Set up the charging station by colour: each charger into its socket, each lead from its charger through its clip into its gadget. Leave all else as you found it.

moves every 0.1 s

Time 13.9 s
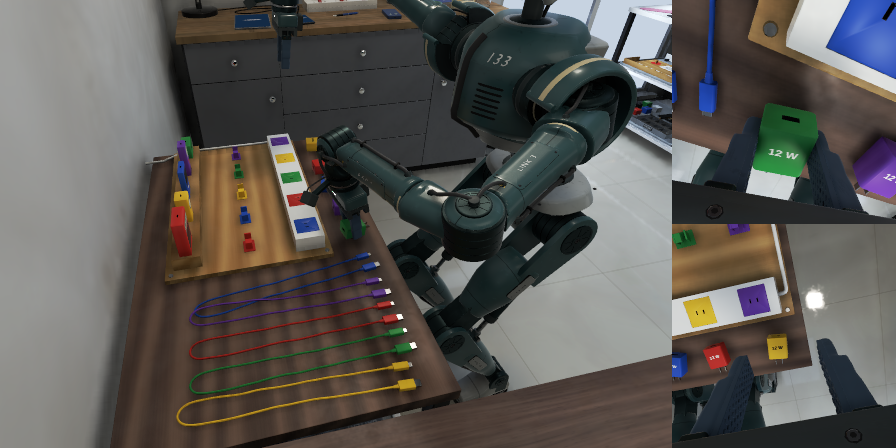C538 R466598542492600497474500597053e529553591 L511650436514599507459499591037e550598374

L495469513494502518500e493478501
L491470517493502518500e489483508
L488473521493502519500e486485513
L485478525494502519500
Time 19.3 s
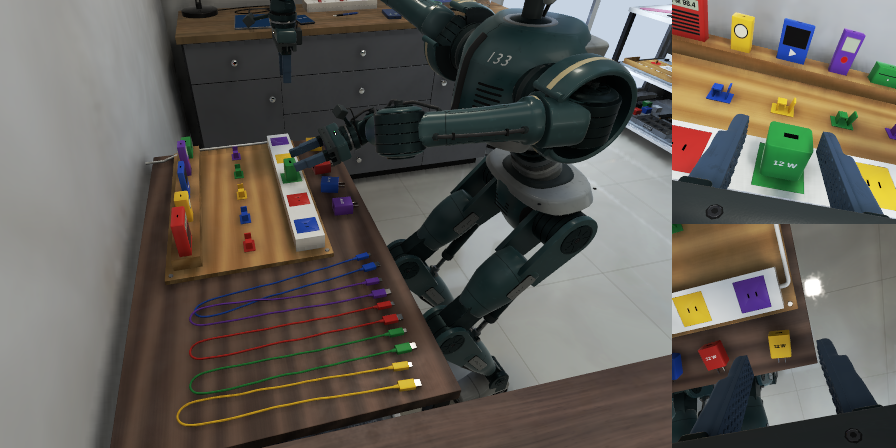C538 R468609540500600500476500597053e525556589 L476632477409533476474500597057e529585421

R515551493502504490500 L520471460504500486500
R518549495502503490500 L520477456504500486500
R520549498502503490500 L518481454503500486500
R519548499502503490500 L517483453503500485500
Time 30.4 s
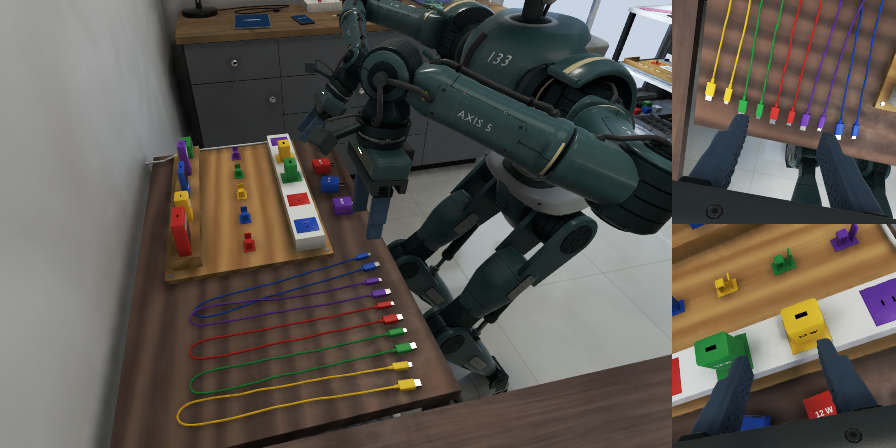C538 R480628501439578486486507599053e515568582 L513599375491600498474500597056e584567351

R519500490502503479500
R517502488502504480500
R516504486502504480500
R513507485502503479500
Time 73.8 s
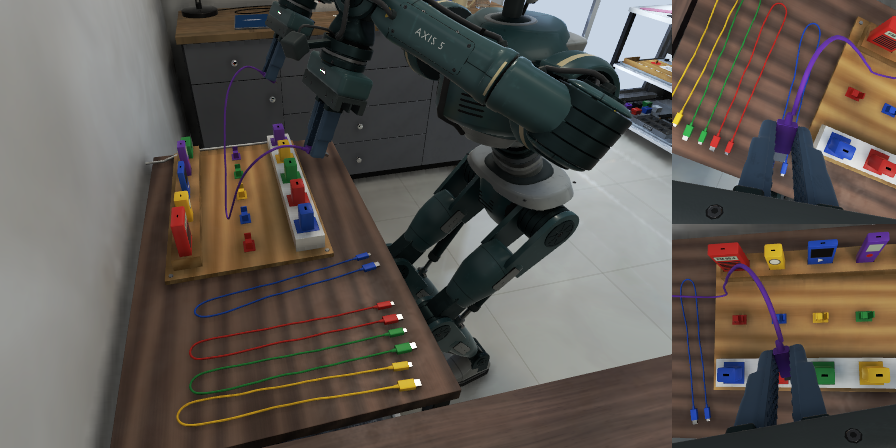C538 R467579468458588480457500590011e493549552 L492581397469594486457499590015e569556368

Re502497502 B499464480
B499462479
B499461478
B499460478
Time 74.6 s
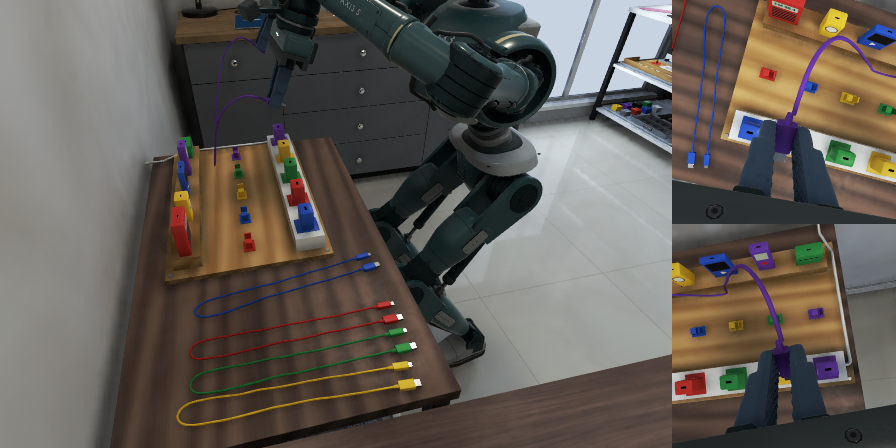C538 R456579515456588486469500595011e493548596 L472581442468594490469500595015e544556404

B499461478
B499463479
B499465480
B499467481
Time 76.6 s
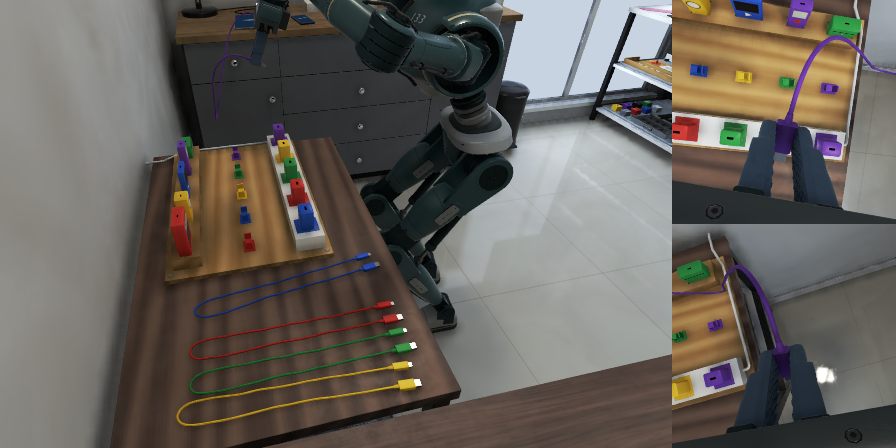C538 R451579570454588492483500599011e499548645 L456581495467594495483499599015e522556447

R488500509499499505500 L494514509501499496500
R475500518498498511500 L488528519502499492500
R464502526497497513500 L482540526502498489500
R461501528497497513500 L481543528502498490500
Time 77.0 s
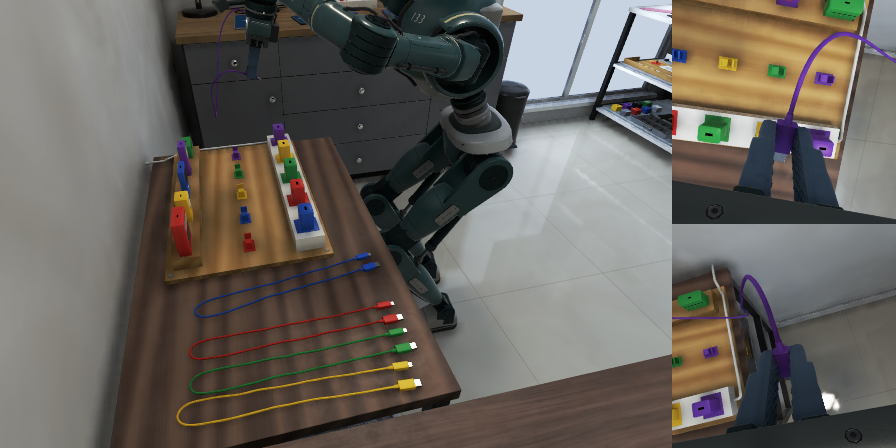C538 R442579577444582488480500598011e500552651 L452591502476597496481499598015e515559453

R460501529497497513500 L480545529502498490500
R461500529498497514500 L480546529502498490500e475515533
R467500525498497514500 L480546529502498490500
R476500518498497512500 L481546528502498491500
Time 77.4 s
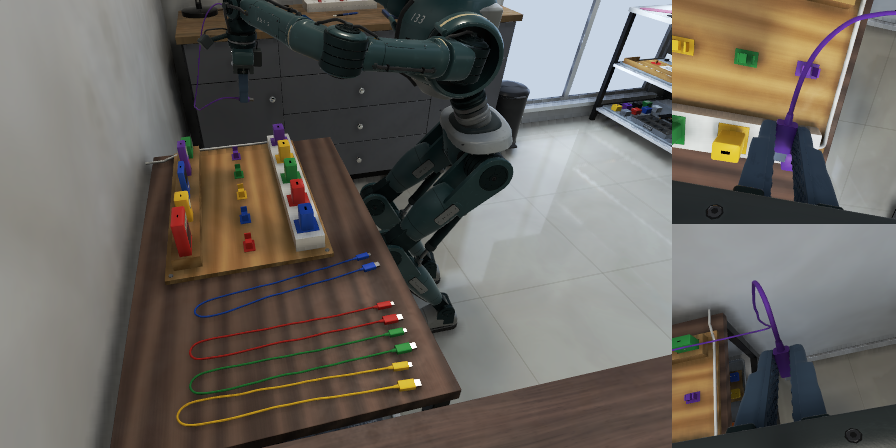C538 R426580588430570483476500597011e503559660 L443610514492600499478499598015e504566467

R487500509498498508500 L484549524502499491500
L487552520502499490500
L491554513502498490500
L495554508502498491500
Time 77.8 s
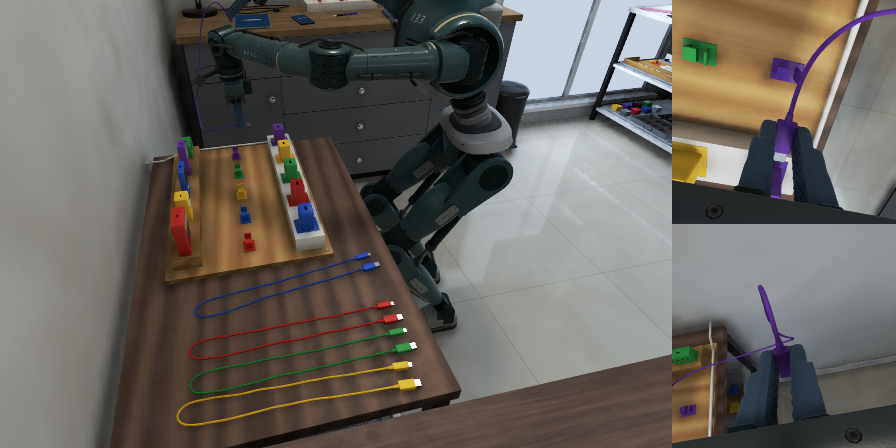C538 R423580590426564480474500597011e504562662 L437635523508600502475500597015e497578482

L497546503501499494500e496523520
L499534501501499496500e498515513
Re501497500 L500518500
L500507500
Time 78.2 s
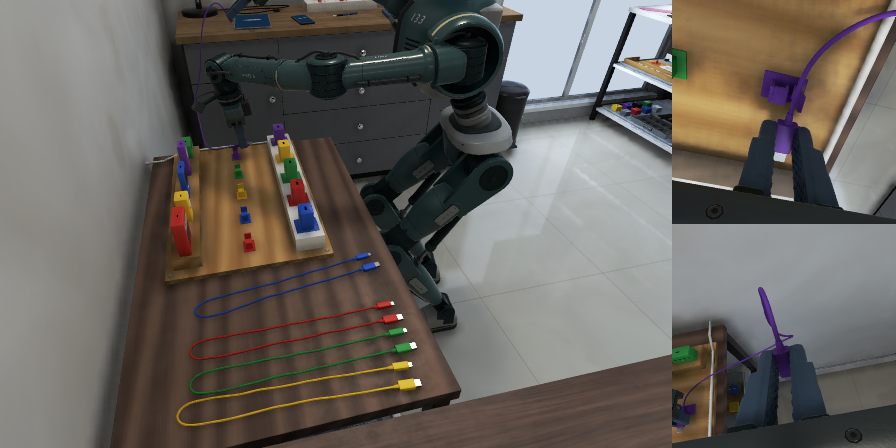C538 R422580590426564480474500597011e504561662 L437647523514599504474500597015e496585488

hold
hold
hold
hold
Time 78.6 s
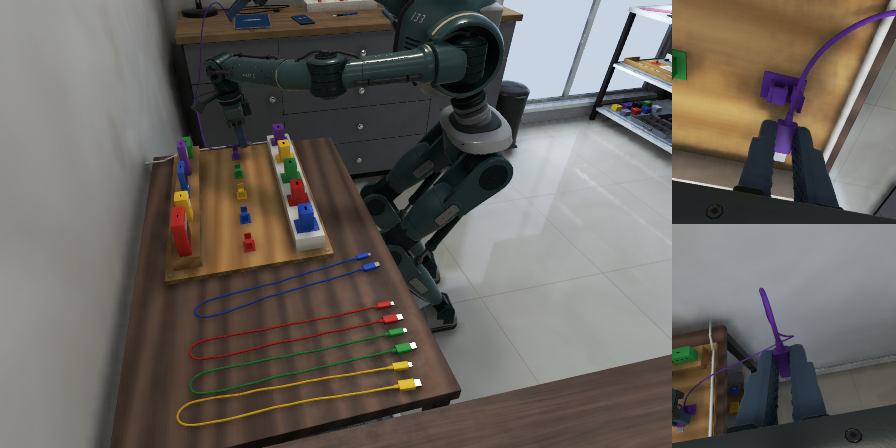C538 R423580590426564480474500597011e504561662 L437647523513599504474500597015e496585488

L500499499
L500499498
hold
hold
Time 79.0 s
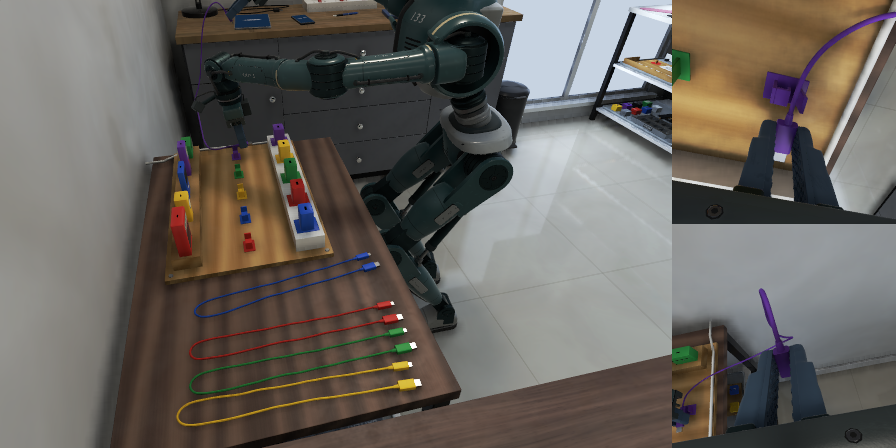C538 R423580590426564480474500597011e504561662 L437647523513599504474500597015e496585487

hold
hold
L503505503500500499500
L505509505
L505512504
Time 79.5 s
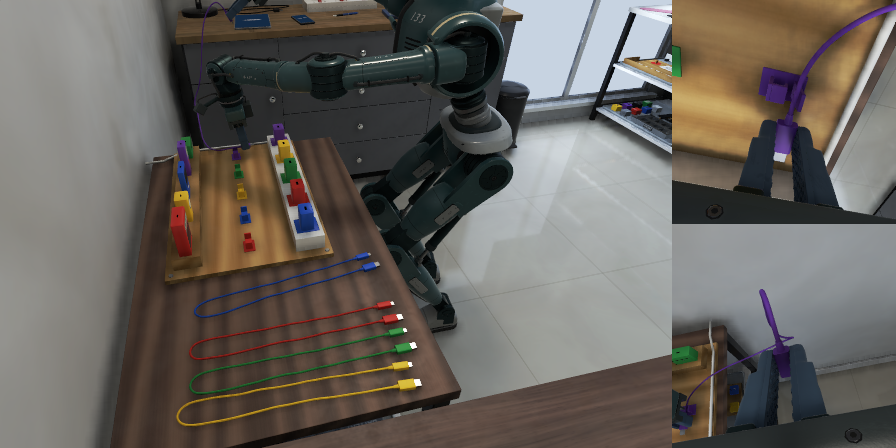C538 R423580590426564480474500597011e504561662 L438649524514599504474500597015e496586488

L502512500
L501511499
L500509499
L500506499
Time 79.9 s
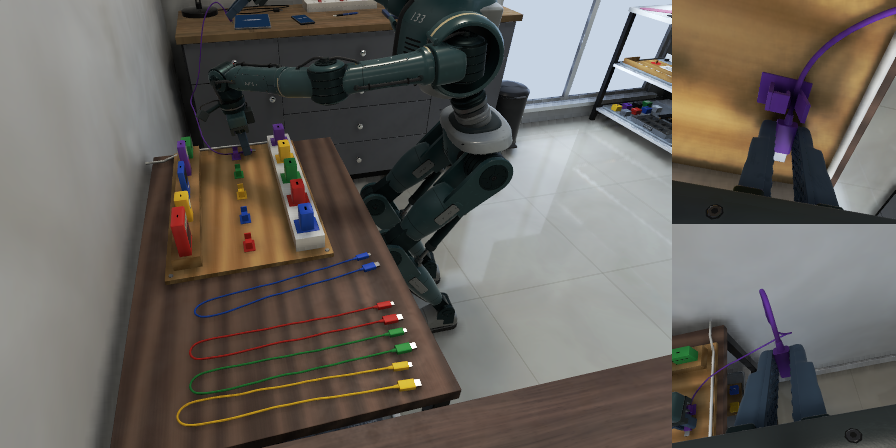C538 R423580590426564480474500597011e504561662 L439653524514599504474500597015e497588488

hold
L500501497
L501500494
L502500492
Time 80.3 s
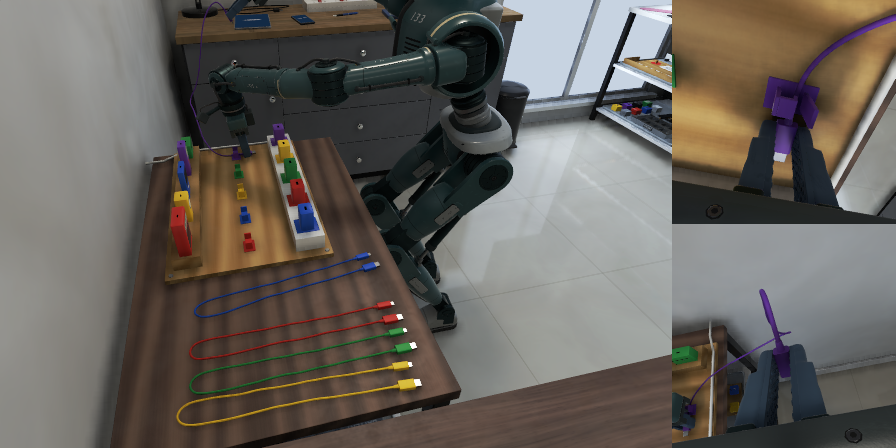C538 R423580590426564480474500597011e504561662 L439654522514599504474500597015e497589486

L502500493
L502498495
L502495499
L502493502
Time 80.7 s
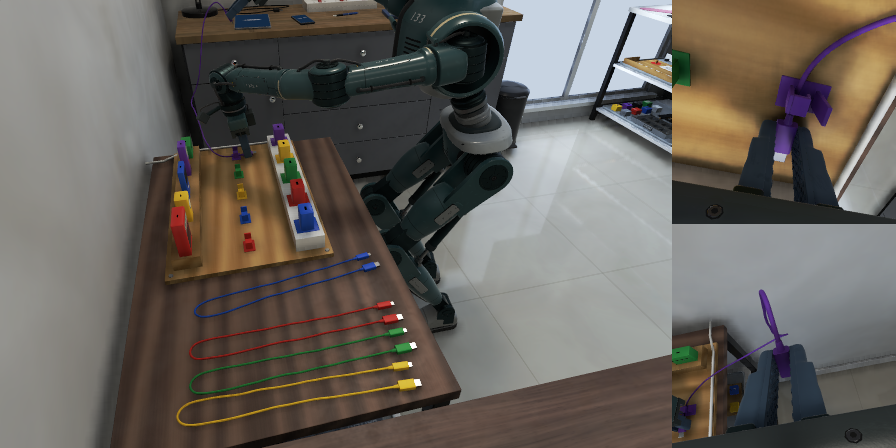C538 R423580590426564480474500597011e504561662 L440653521514599504474500597015e497588484

L503492502
hold
L501498501
L500499501
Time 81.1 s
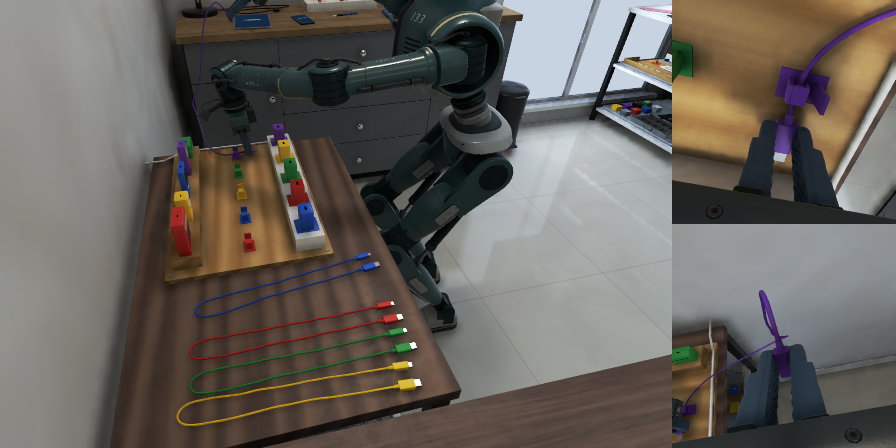C538 R423580590426564480474500597011e504561662 L440651521514599504474500597015e498588483

hold
hold
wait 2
R497503494500500502500 L501494500499500505500
R493506488499500503500 L502488501497500510500
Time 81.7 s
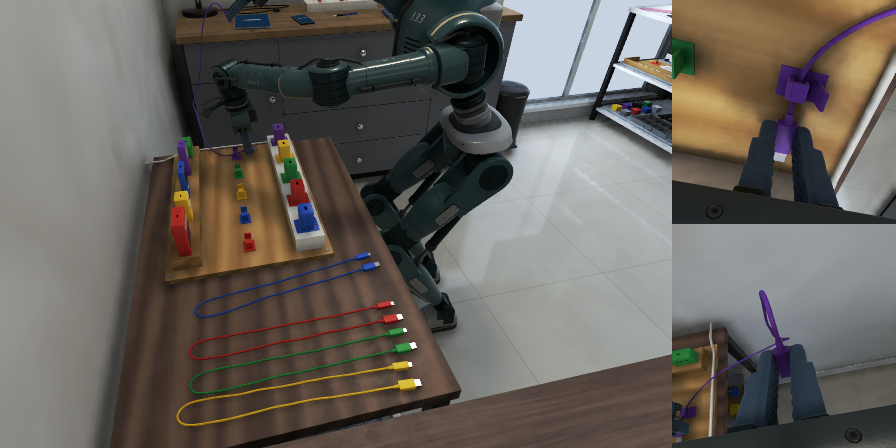C538 R422581588425563480474500597011e504561662 L441650521510599502474500597015e498587481

R492508483499500504500 L503483501496500515500
R491508483499500504500 L503479502496500518500
R491509482499500504500 L503479501496500520500
R489510481499500504500 L504481501495500519500e508482480
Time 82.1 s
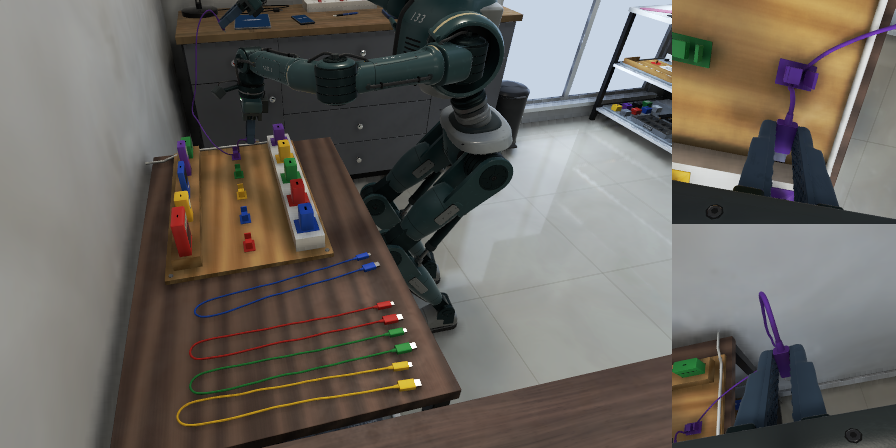C538 R418583582422559479474500597011e500562657 L442643522488599497474500597015e501582471

R490509481499500504500 L505482501495500519500
R490509482499500504500 L506482501495500519500
R490508481499500504500 L506483501496501518500
R490510481499500504500 L506483502496501518500
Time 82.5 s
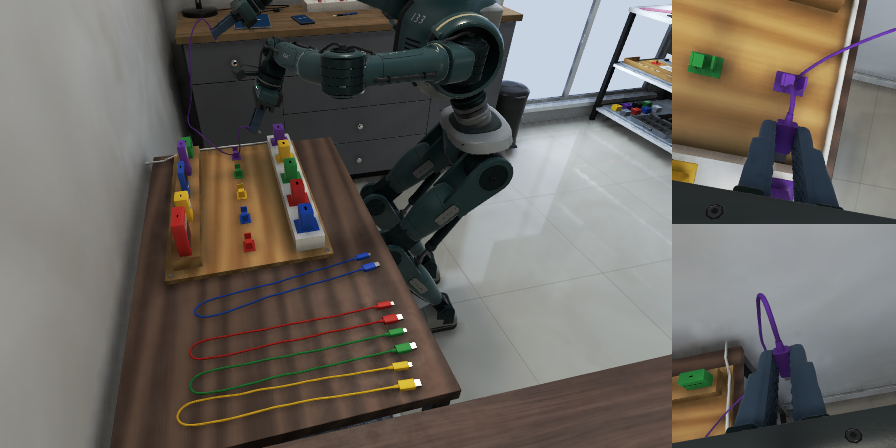C538 R414588574419555478474500597011e496565651 L444636522462592490475500597015e504576465

R490509482499500505500 L507484502495500519500
R490509482499500504500 L508483503495500519500
R490509481499500504500 L508484502495500518500
R490509481499500504500 L508484502495500519500
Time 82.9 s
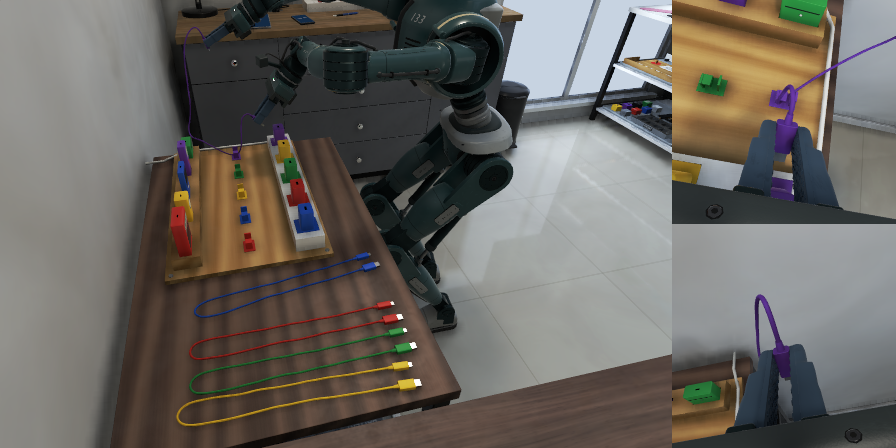C538 R410592565416549477474500597011e492568645 L448628523436575483475500597015e506573463

R490510482499500504500 L509485503495500519500
R491509482499500504500 L511485504496500519500
R493508484499500504500 L512486504496500519500
R494505488499500504500 L513489504495500519500
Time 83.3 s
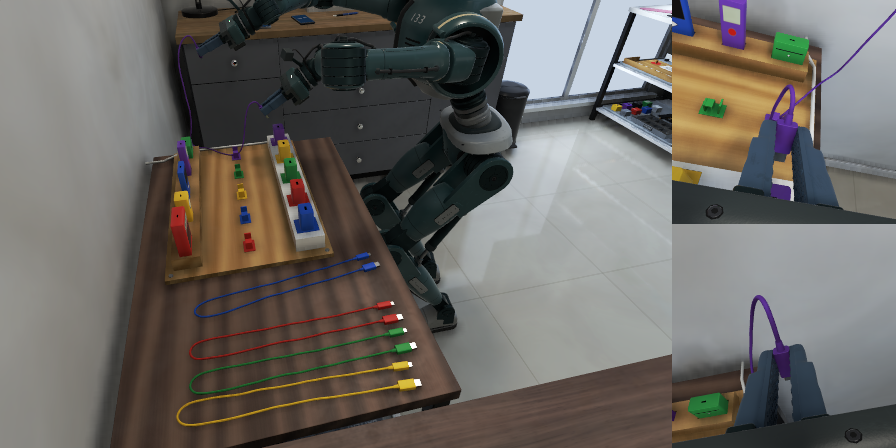C538 R406595558413544477474500597011e489571638 L452623525420556479475500597015e505572464

L514495504495500519500e492501517
R499501498 L515501504495500519500e491507518
Re500497500 L513508504495500518500e491516521
L510513503495499518500e489519523
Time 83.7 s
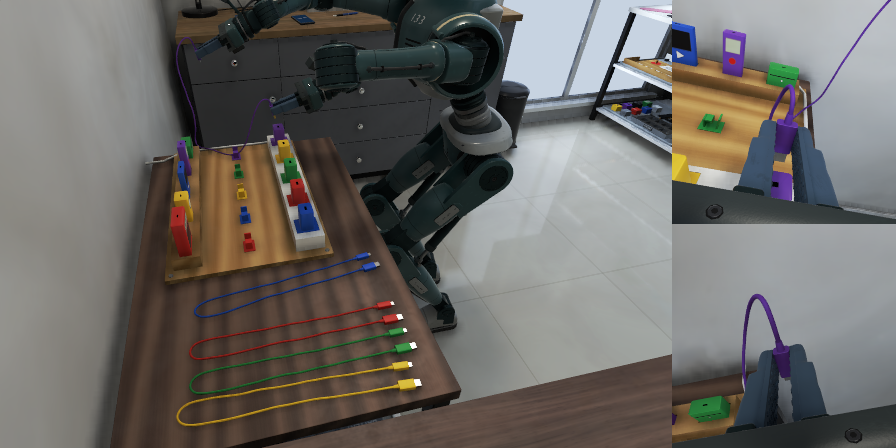C538 R405596557412542477474500597011e489572636 L458623527407528476475501597015e501575471

L507512502496500519500
L506510502496500518500
L503507501497500511500
hold
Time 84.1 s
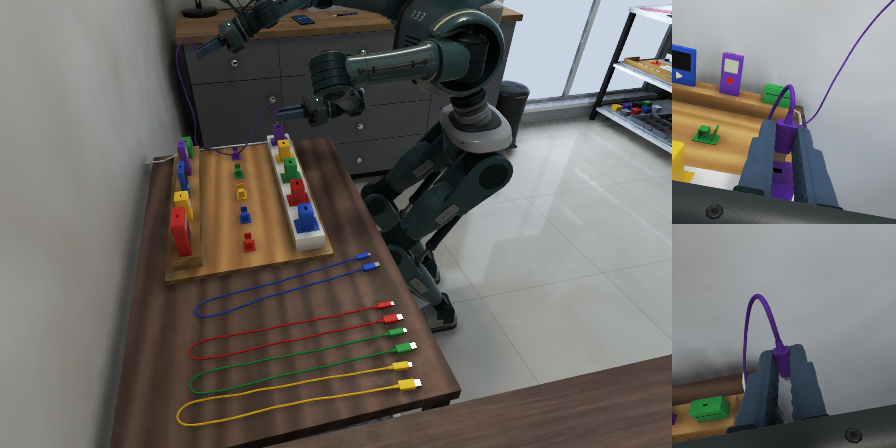C538 R406596557413542477474500597011e489571636 L460627527403507475475500597015e498582480

hold
L500499500500500500500
L500500500
L500504500
L501507499500499499500
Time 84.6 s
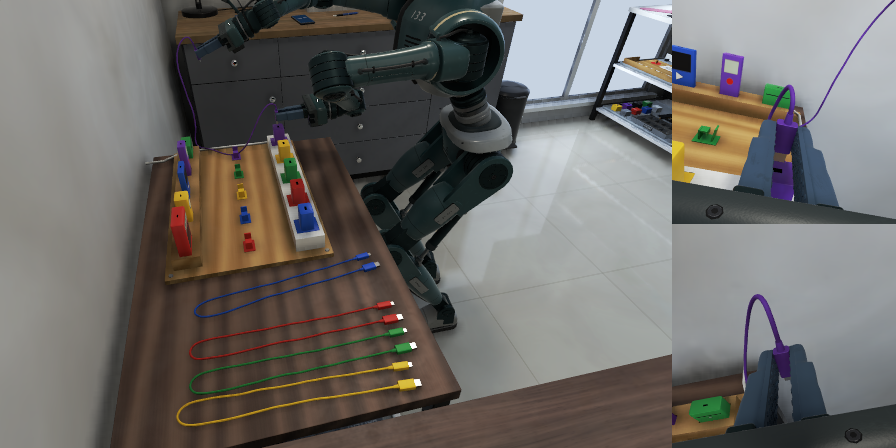C538 R406596557413542477474500597011e489571637 L460627527403507475475500597015e498583480

L501507499
L500506500
L500507500
L500507500501500499500
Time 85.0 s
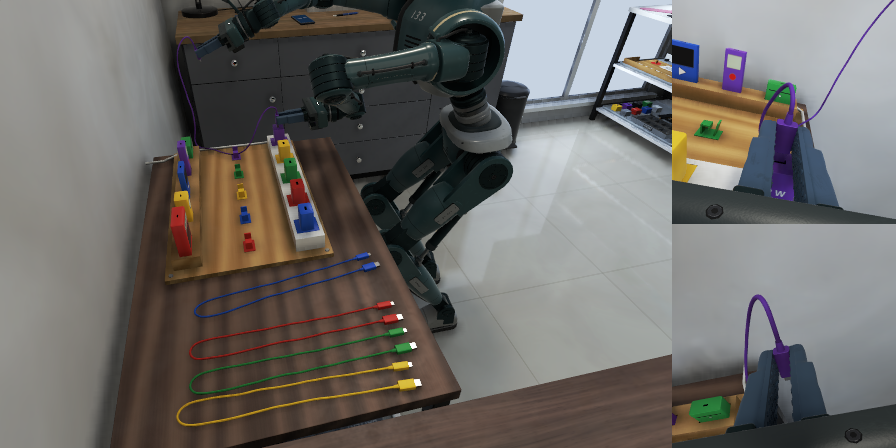C538 R406596557412542477474500597011e489571637 L460629527404507474474500596015e498584481

L500508500
R499501500
hold
hold
L500506501
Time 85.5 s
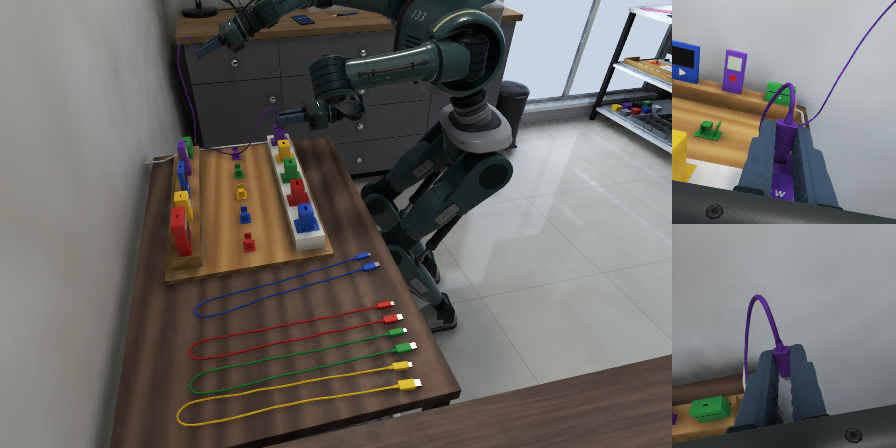C538 R406596557412542477474500597011e489571637 L460629527404505473473500596015e498585481

L501505501
L502504502e504513491
Le507523486
L501504501
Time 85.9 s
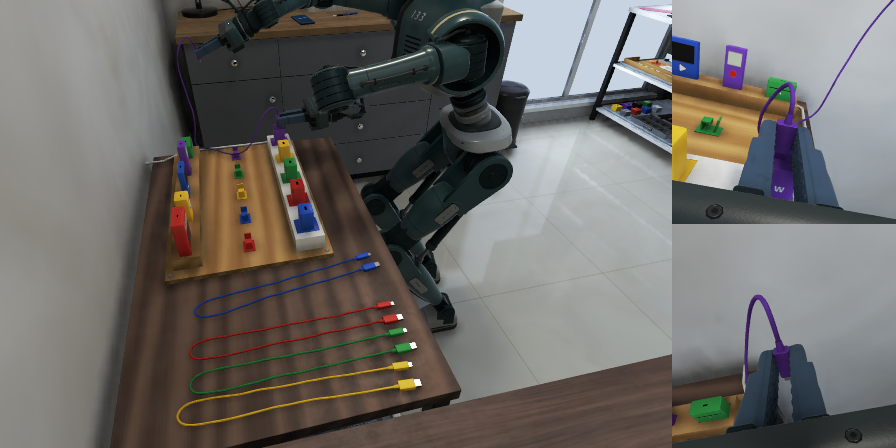C538 R406596557413542477474500597011e489571637 L461630527404508474473500596015e499589478

L500503501
L500503500
L499504500
hold
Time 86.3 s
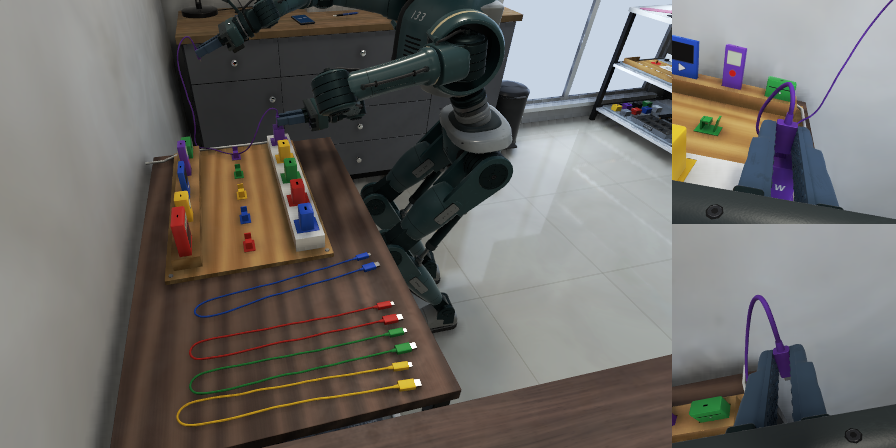C538 R406596557412542477474500597011e489571637 L460630527404507474474500596015e500591477

hold
hold
L500507500
L500510500500500498500
L500512500500500497500
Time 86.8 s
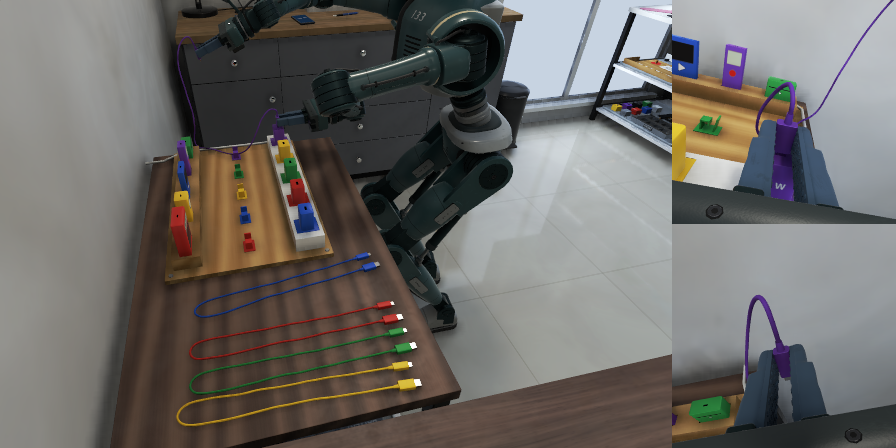C538 R406596557412542477474500597011e489571637 L460631527404507474474499596015e500591477

L500513500500500496500
L500511500
hold
hold
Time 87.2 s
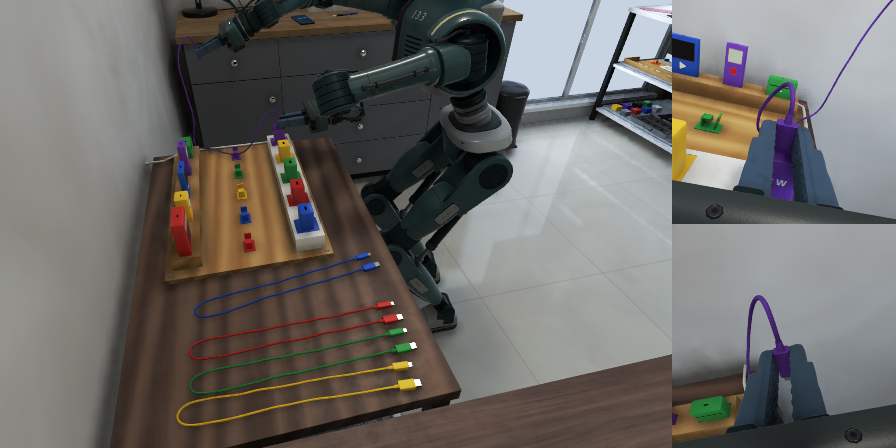C538 R406596557412542477474500597011e489571637 L460632527404507473473500596015e500592478

L500506500500501497500
L500502500500501499516
L500501499
hold
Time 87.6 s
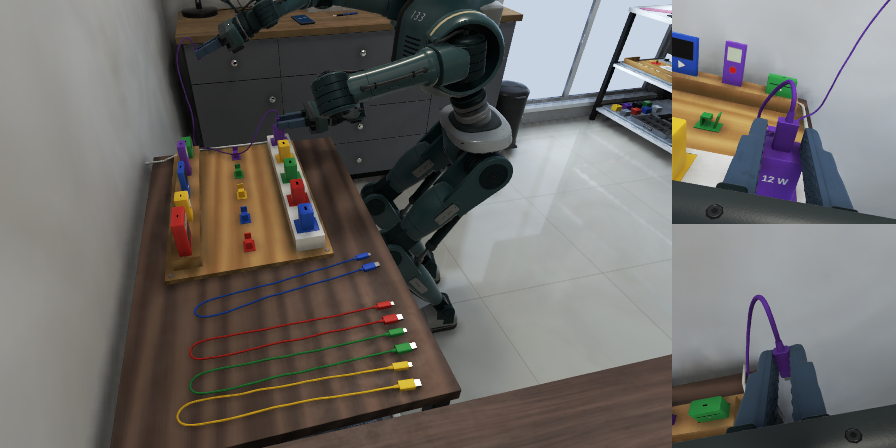C538 R405596557413542477474500597011e489571637 L460632527404507474474500597031e500592477

hold
L501498501500500499497
L509488503501501493500
L518476505502502487500
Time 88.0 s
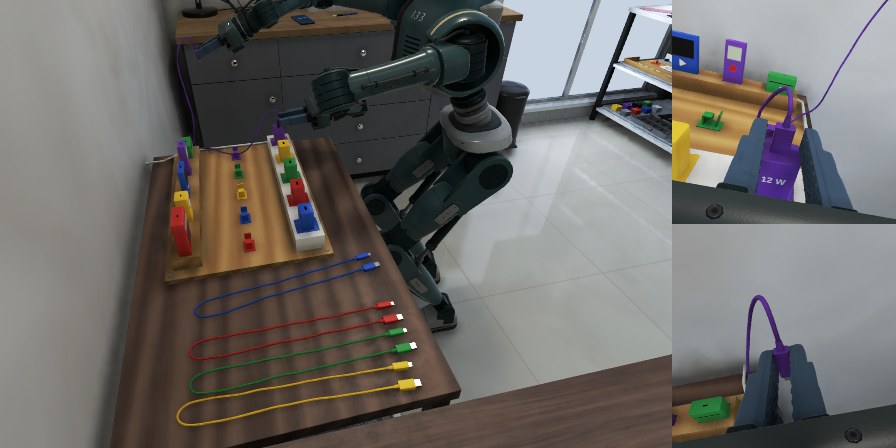C538 R405596557413542477474500597011e489571637 L463629528404514475475501597028e500590476

L517463503503503484500
L511455498502502484500
L507456485502502483500
L506464472502503483500
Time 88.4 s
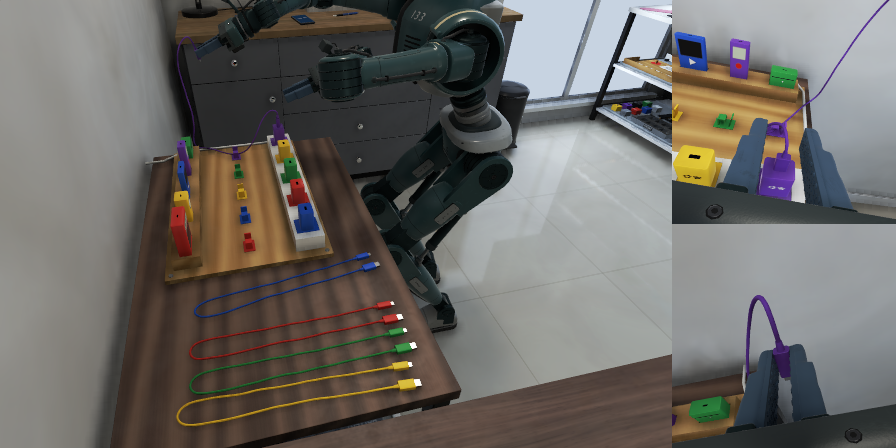C538 R405596557413542477474500597011e489571637 L467613526409535479478502598028e503578466

L506476459503503484500
L507485452503503484500
L508490449503502484500
L508490449502502484500
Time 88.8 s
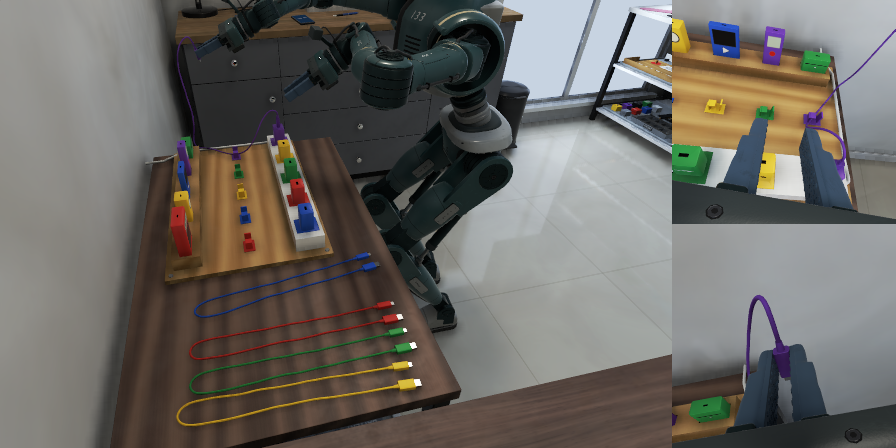C538 R406596557413542477474500597011e489571637 L471605505420558485484502599028e523571442

L507490449502503483500
L507490449503503483500
L507491449503502484500
L507491451502502484500
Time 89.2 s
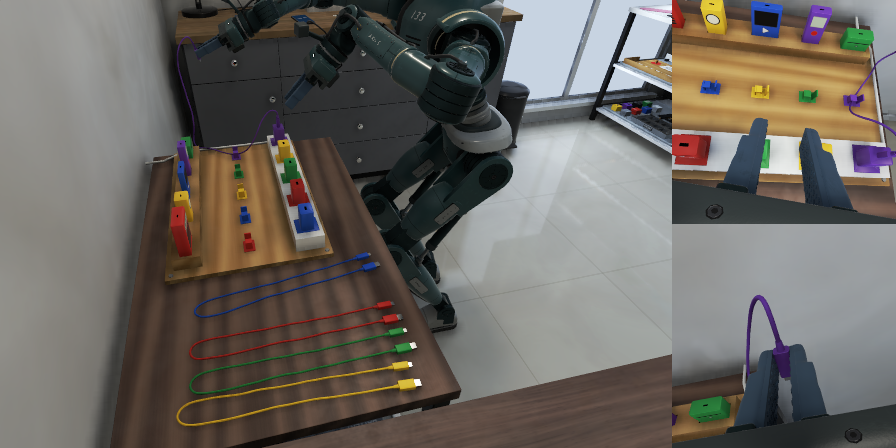C538 R406596557413542477474500597011e489571637 L474601486434574491487501599028e548571428

L506493459502503483500
L505495469502503484500
L503498483502502490500
L501499494
